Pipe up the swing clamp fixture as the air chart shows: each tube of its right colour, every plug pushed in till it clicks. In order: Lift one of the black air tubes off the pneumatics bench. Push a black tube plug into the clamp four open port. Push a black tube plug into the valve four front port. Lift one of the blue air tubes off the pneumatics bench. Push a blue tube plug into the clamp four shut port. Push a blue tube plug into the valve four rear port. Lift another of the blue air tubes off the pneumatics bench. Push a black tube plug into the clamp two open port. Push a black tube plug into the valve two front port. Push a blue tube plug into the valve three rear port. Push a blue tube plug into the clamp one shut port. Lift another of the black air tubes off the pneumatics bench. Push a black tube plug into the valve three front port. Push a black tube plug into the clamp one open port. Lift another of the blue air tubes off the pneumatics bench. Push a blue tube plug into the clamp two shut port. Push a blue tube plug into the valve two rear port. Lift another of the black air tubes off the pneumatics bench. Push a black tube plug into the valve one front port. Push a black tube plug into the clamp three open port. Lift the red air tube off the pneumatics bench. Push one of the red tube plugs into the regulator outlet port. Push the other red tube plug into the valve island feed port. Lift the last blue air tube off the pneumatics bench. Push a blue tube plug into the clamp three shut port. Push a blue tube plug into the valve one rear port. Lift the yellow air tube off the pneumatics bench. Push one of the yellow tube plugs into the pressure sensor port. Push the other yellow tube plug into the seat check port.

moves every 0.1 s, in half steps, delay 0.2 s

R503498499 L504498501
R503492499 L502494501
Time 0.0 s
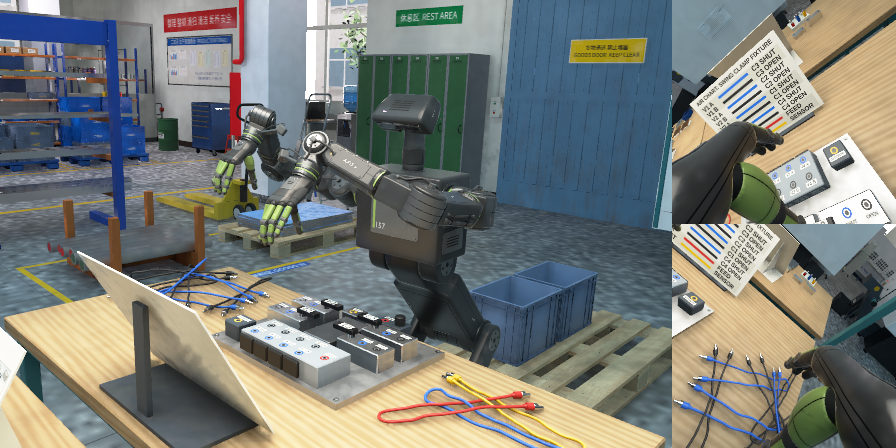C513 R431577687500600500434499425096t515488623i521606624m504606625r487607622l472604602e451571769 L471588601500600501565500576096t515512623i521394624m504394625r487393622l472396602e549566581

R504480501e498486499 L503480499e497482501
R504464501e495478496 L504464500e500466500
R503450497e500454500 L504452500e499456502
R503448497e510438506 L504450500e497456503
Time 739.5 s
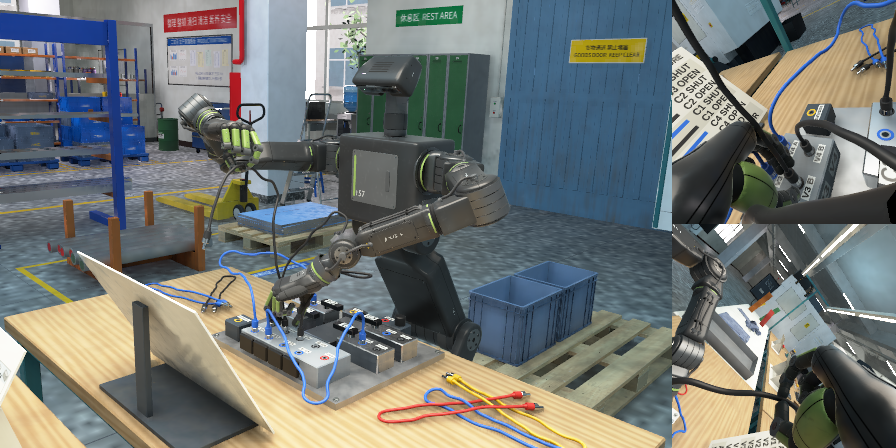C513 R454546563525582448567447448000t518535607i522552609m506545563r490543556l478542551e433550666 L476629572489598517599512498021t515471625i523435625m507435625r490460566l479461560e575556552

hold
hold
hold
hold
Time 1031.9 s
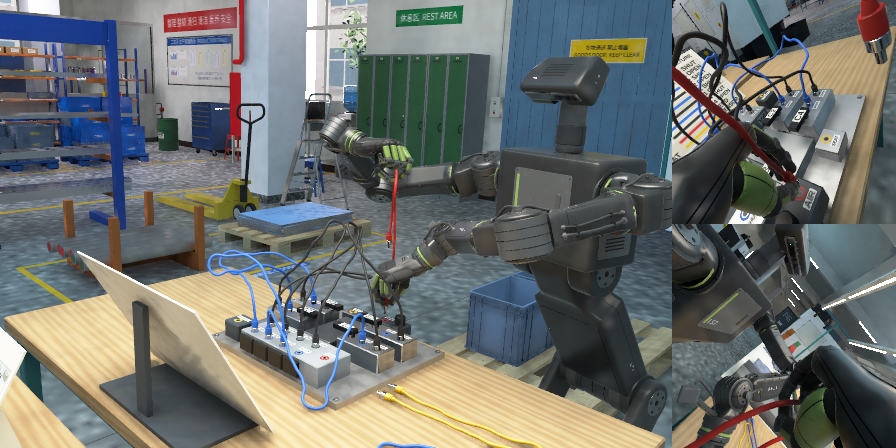C513 R538555604537579451572442462000t516540606i519549608m507545563r490543556l478542551e535571686 L534626600485596522599514506007t515465624i523443625m506444625r490457556l478458551e586565518

hold
hold
hold
hold
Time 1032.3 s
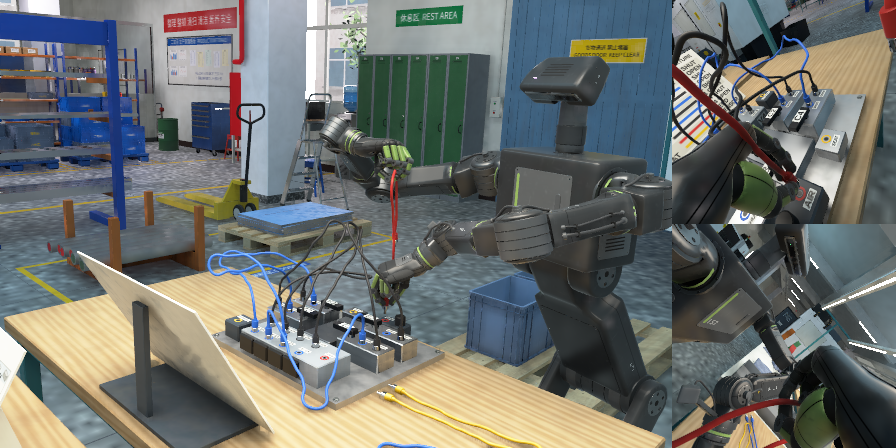C513 R538555604537579451572442462000t516540606i519549608m507545563r490543556l478542551e535571686 L534626600485596522599514506007t515465624i523443625m506444625r490457556l478458551e586565518

hold
hold
hold
hold
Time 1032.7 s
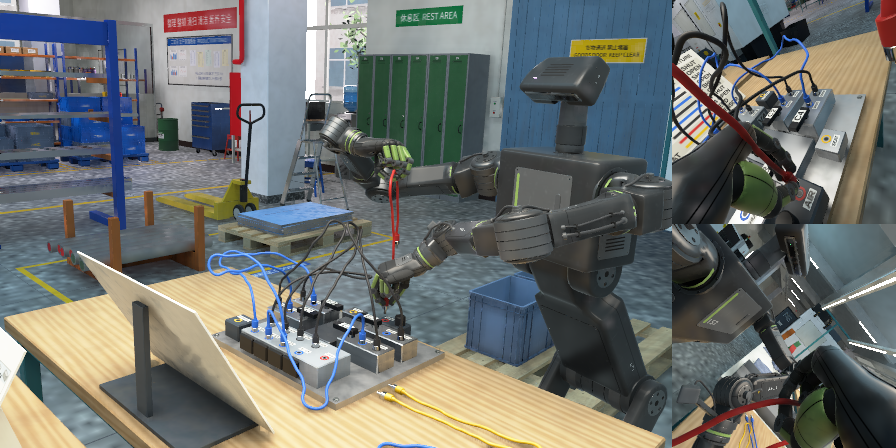C513 R538555604537579451572442462000t516540606i519549608m507545563r490543556l478542551e535571686 L534626600485596522599514506007t515465624i523443625m506444625r490457556l478458551e586565518

hold
hold
hold
hold
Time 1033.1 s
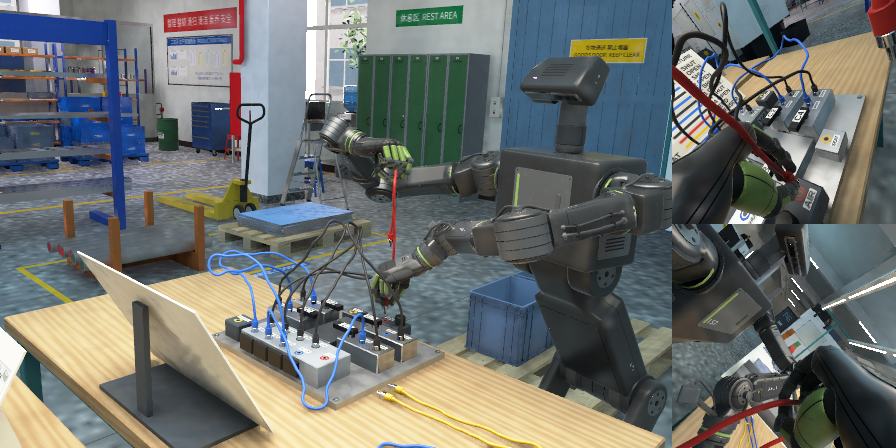C513 R538555604537579451572442462000t516540606i519549608m507545563r490543556l478542551e535571686 L534626600485596522599514506007t515465624i523443625m506444625r490457556l478458551e586565518

hold
hold
hold
hold
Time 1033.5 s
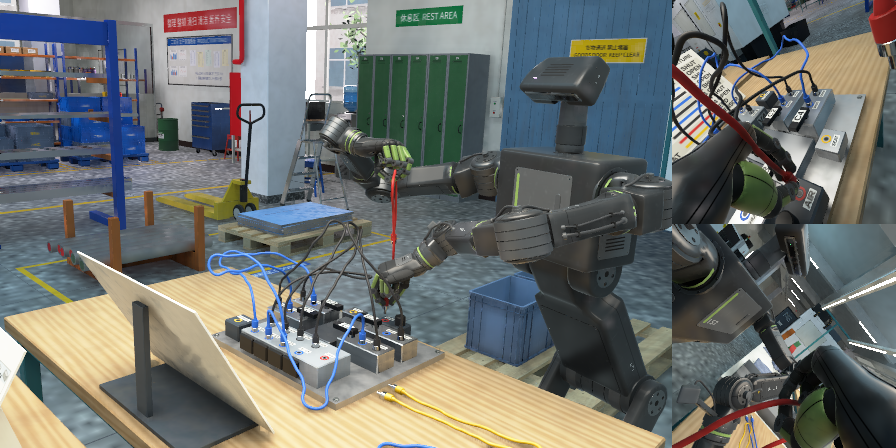C513 R538555604537579451572442462000t516540606i519549608m507545563r490543556l478542551e535571686 L534626600485596522599514506007t515465624i523443625m506444625r490457556l478458551e586565518

hold
hold
hold
hold
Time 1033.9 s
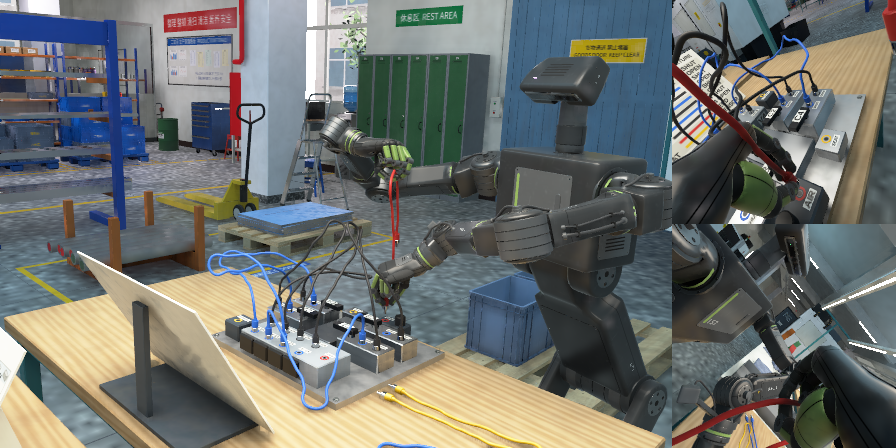C513 R538555604537579451572442462000t516540606i519549608m507545563r490543556l478542551e535571686 L534626600485596522599514506007t515465624i523443625m506444625r490457556l478458551e586565518

hold
hold
hold
hold
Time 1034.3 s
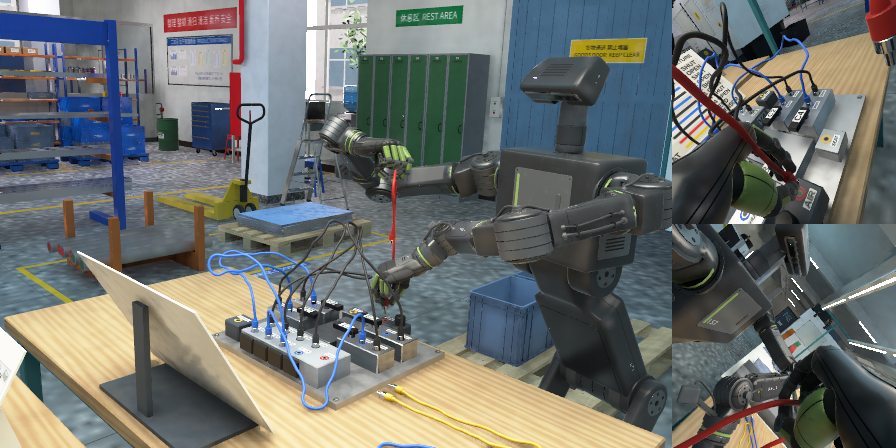C513 R538555604537579451572442462000t516540606i519549608m507545563r490543556l478542551e535571686 L534626600485596522599514506007t515465624i523443625m506444625r490457556l478458551e586565518

hold
hold
hold
hold
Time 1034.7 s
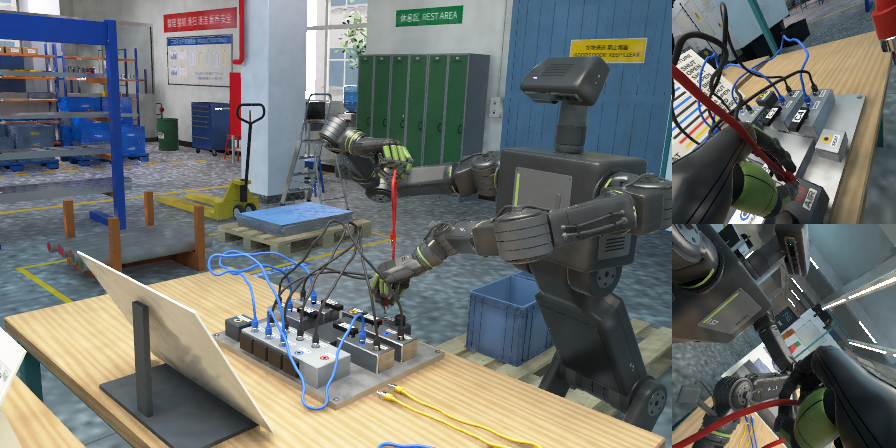C513 R538555604537579451572442462000t516540606i519549608m507545563r490543556l478542551e535571686 L534626600485596522599514506007t515465624i523443625m506444625r490457556l478458551e586565518

hold
hold
hold
hold
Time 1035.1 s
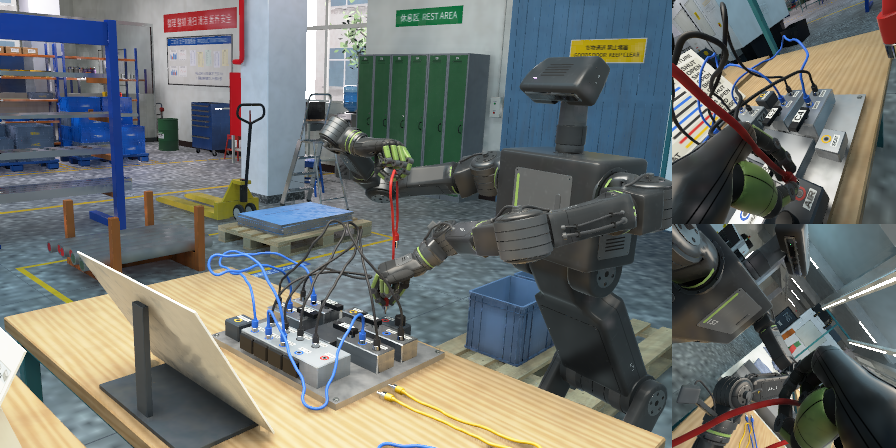C513 R538555604537579451572442462000t516540606i519549608m507545563r490543556l478542551e535571686 L534626600485596522599514506007t515465624i523443625m506444625r490457556l478458551e586565518

hold
hold
hold
hold
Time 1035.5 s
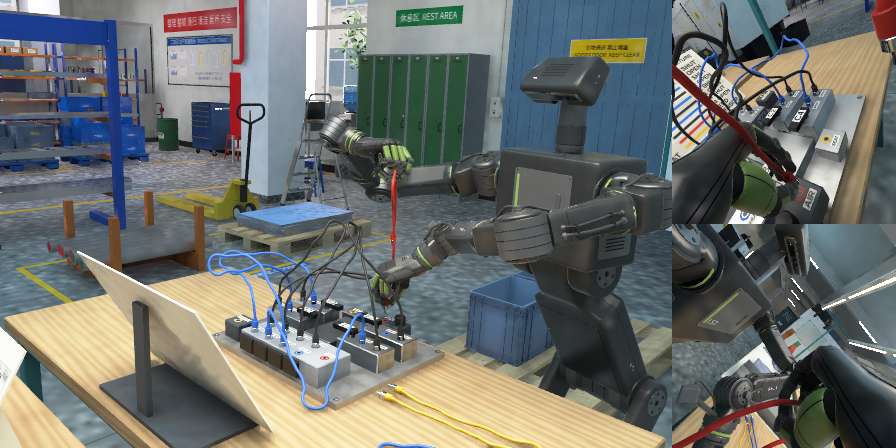C513 R538555604537579451572442462000t516540606i519549608m507545563r490543556l478542551e535571686 L534626600485596522599514506007t515465624i523443625m506444625r490457556l478458551e586565518

hold
hold
hold
hold
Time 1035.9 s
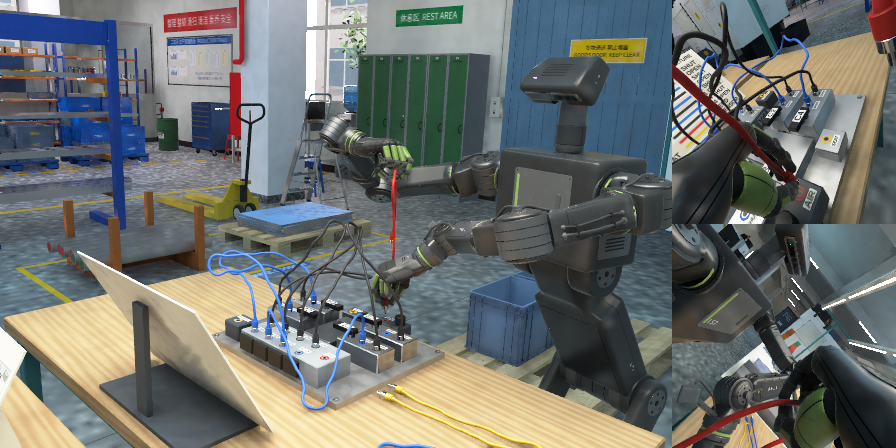C513 R538555604537579451572442462000t516540606i519549608m507545563r490543556l478542551e535571686 L534626600485596522599514506007t515465624i523443625m506444625r490457556l478458551e586565518

hold
hold
hold
hold
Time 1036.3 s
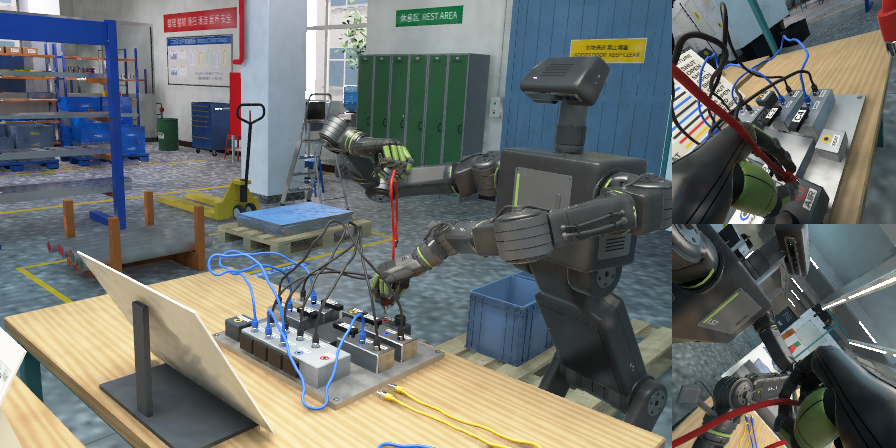C513 R538555604537579451572442462000t516540606i519549608m507545563r490543556l478542551e535571686 L534626600485596522599514506007t515465624i523443625m506444625r490457556l478458551e586565518

hold
hold
hold
hold
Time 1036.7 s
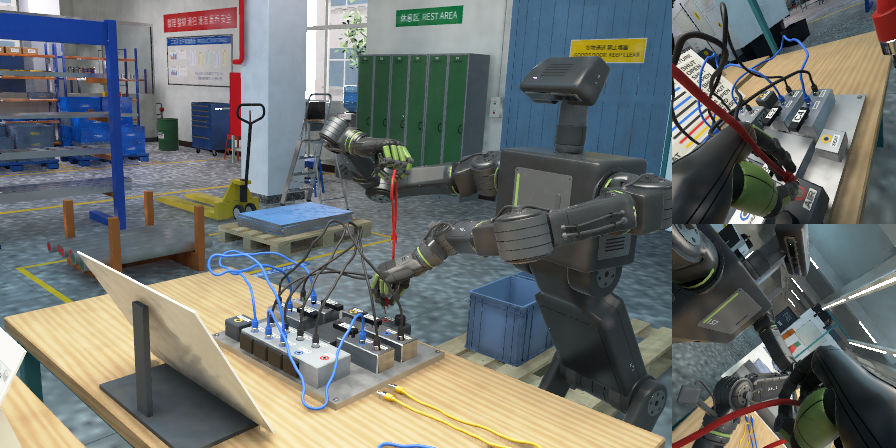C513 R538555604537579451572442462000t516540606i519549608m507545563r490543556l478542551e535571686 L534626600485596522599514506007t515465624i523443625m506444625r490457556l478458551e586565518

hold
hold
hold
hold
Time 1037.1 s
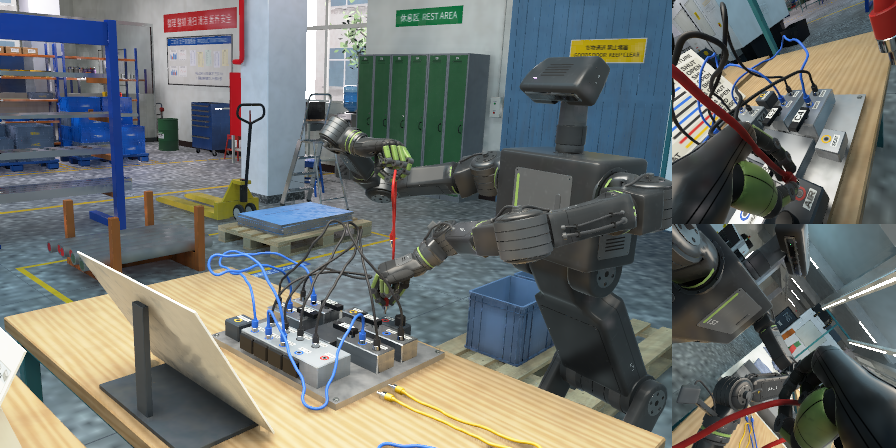C513 R538555604537579451572442462000t516540606i519549608m507545563r490543556l478542551e535571686 L534626600485596522599514506007t515465624i523443625m506444625r490457556l478458551e586565518

hold
hold
hold
hold
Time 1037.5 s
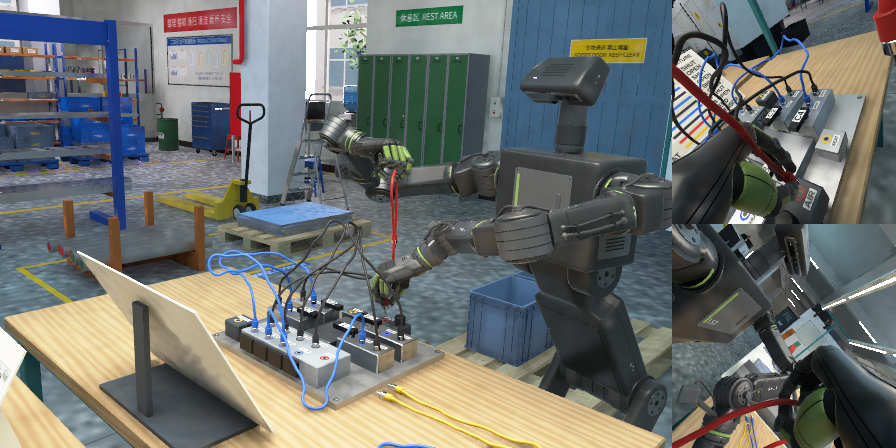C513 R538555604537579451572442462000t516540606i519549608m507545563r490543556l478542551e535571686 L534626600485596522599514506007t515465624i523443625m506444625r490457556l478458551e586565518

hold
hold
hold
R503502497 L503502497
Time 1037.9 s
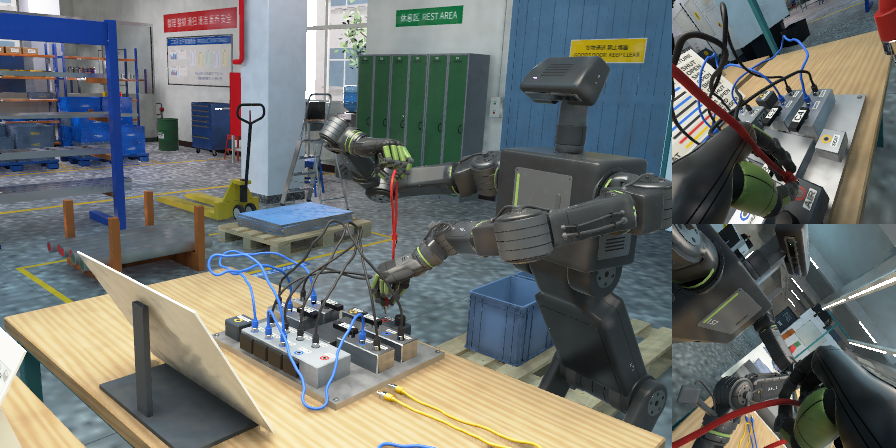C513 R538555604537579451572442462000t516540606i519549608m507545563r490543556l478542551e535571686 L534626600485596522599514506007t515465624i523443625m506444625r490457556l478458551e586565518

R503508497 L504508495499500497500
R504512495 L502512494498500495500
R504512495 L501512496497500497500
R505508498 L503508499
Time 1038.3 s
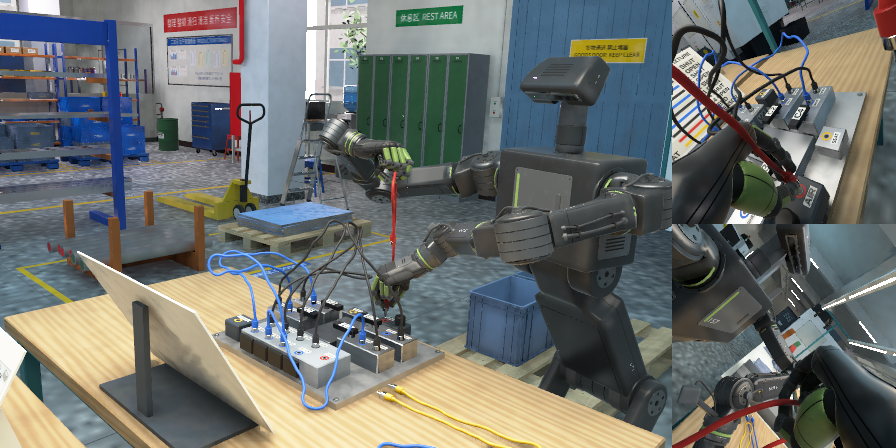C513 R538557604537579451572442462000t516540606i519549608m507545563r490543556l478542551e535572686 L534628599487597521599512506007t515465624i523443625m506444625r490457556l478458551e586566518

R504504500 L504504500
R504504500 L504504500
R503504499 L503504499
R503504499 L501506498
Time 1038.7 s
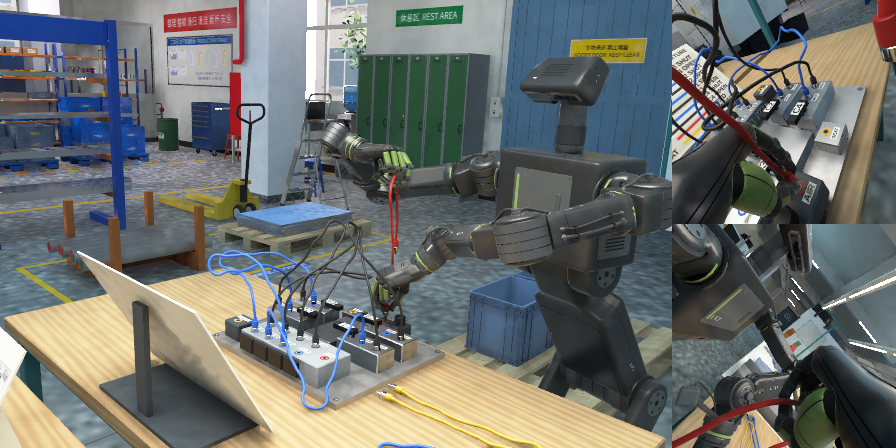C513 R539559604537579451572442462000t516540606i519549608m507545563r490543556l478542551e536573686 L534630599487597521599512506007t515465624i523443625m506444625r490457556l478458551e586567518

R503504499 L502506501
R504502500
hold
hold
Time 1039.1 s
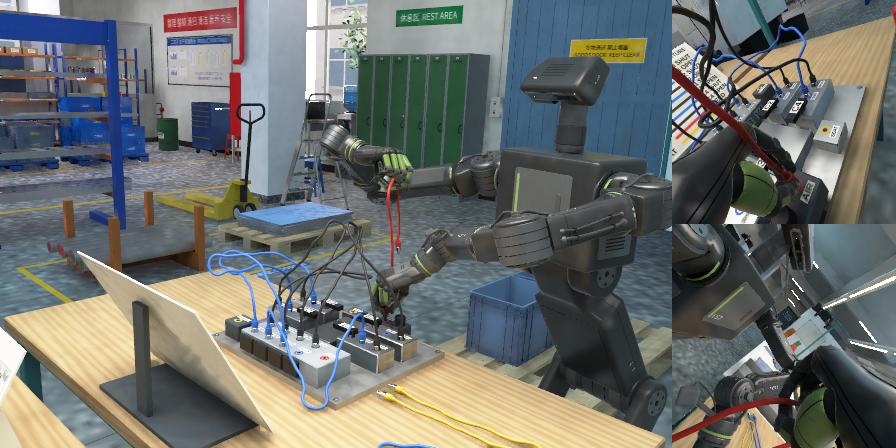C513 R539560604537579451572443462000t516540606i519549608m507545563r490543556l478542551e536573687 L534631599487597521599512506006t515465624i523443625m506444625r490457556l478458551e586568519

hold
hold
R503498499 L504504500
L504506500
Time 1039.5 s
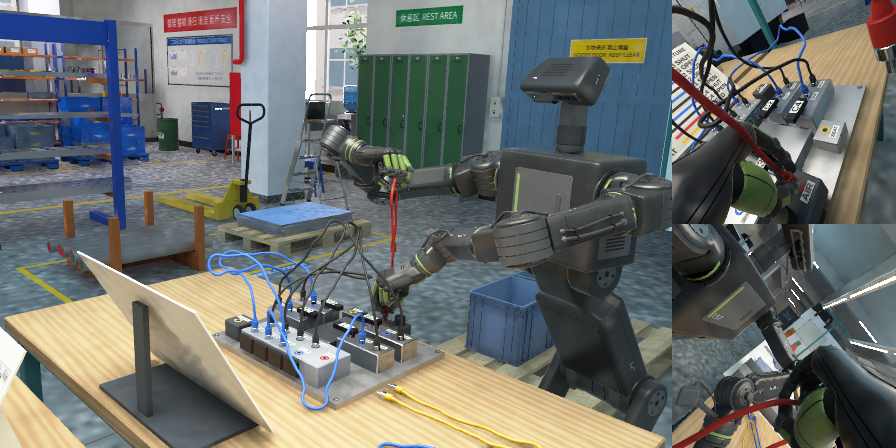C513 R539560604537579451572443462000t516540606i519549608m507545563r490543556l478542551e536573687 L534631599487597521599512506006t515465624i523443625m506444625r490457556l478458551e586568519

L505508498
L505510498
hold
L504506500
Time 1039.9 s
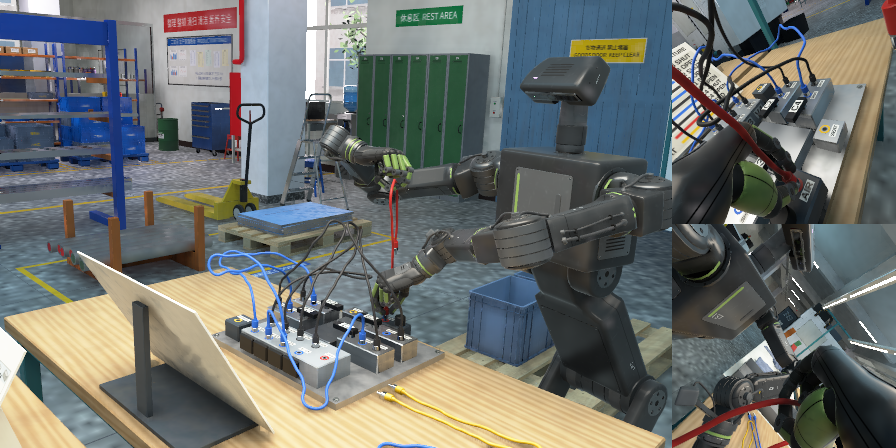C513 R539560604537579451572443462000t516540606i519549608m507545563r490543556l478542551e536573687 L534632599487597521599512506006t515465624i523443625m506444625r490457556l478458551e587569518

hold
hold
hold
L504508500t502483494i499510496m500507497
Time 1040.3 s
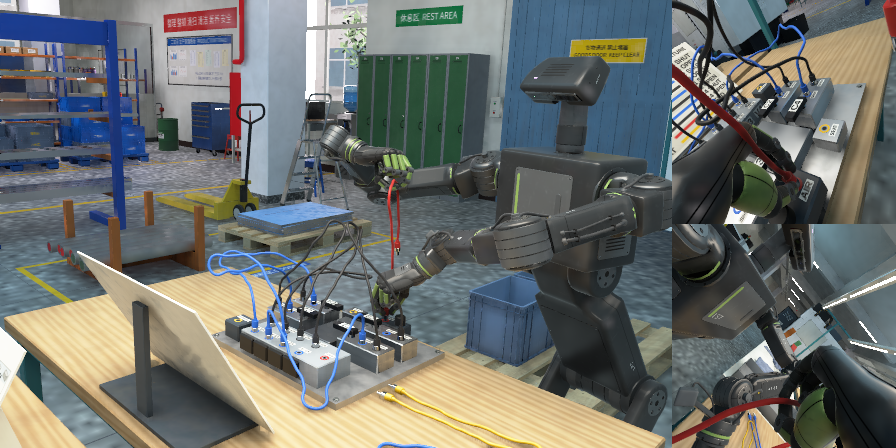C513 R539560604537579451572443462000t516540606i519549608m507545563r490543556l478542551e536573687 L534632599487597521599512506006t515465624i523443625m506444625r490457556l478458551e587569518

L504510500t503476490i498513494m500510495
L504514500i498514495
L506514500t503476490
L506516500i496514494m499511494
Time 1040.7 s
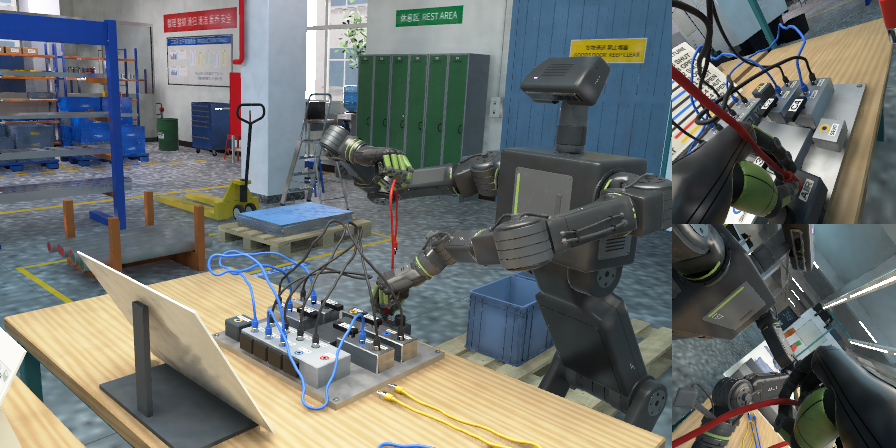C513 R539560604537579451572443462000t516540606i519549608m507545563r490543556l478542551e536573687 L534632599487597521599512506005t515464623i524443625m507444625r490457556l478458551e587569519

L506518500
L507520498i496515493m498512494e506528502
L506522500m498511495e508536501
hold
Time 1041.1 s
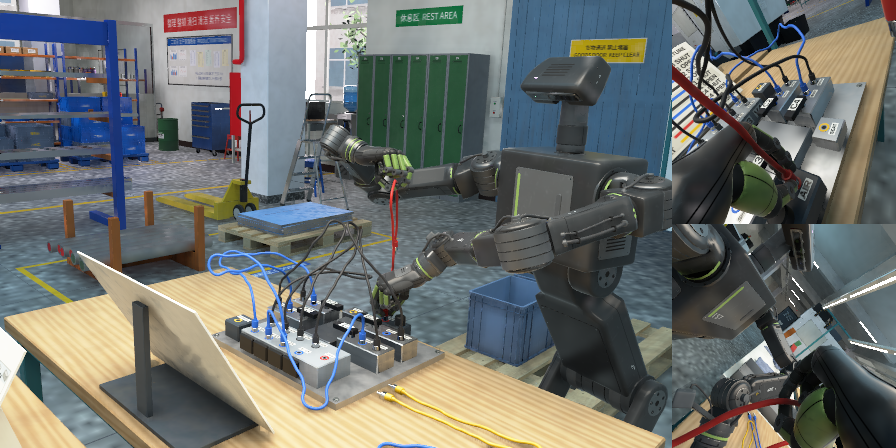C513 R539560604537579451572443462000t516540606i519549608m507545563r490543556l478542551e536573687 L534633599486597521599513506005t515463623i523442625m507443625r490457556l478458551e587571518

hold
hold
hold
hold
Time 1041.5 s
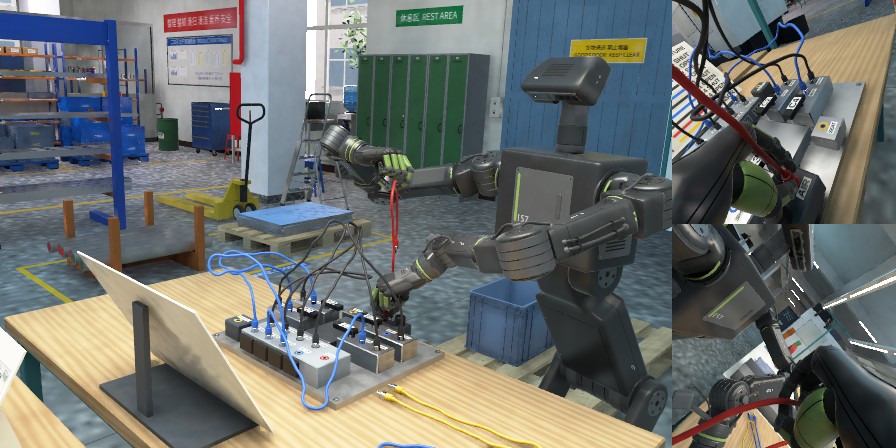C513 R539560604537579451572443462000t516540606i519549608m507545563r490543556l478542551e536573687 L534634599486597521599513506005t515463623i524443625m505444624r490457556l478458551e588573518

hold
hold
hold
hold
